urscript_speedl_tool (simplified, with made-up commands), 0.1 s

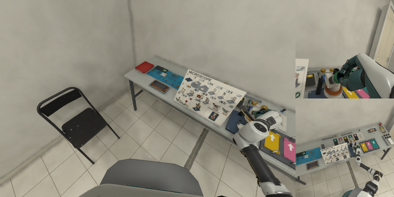R 625 513 321, 47 69 55, 80 -59 6, 9, tips 14 35 124, 24 59 125, 6 60 127, -10 40 66, -21 39 59. Base. Camera 783, 0 76 65, 100 0 0

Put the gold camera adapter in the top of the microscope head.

speedl(in_tool([0.000, 0.000, 0.000, 0.00, 0.00, 0.00]), a=5)
rq_move(230)
set_thumb([0.000, 0.000, 0.000])
set_index([0.000, 0.000, 0.000])
set_middle([0.000, 0.000, 0.000])
set_ring([0.000, 0.000, 0.000])
set_little([0.000, 0.000, 0.000])
set_base([-0.003, 0.003, 0.00])
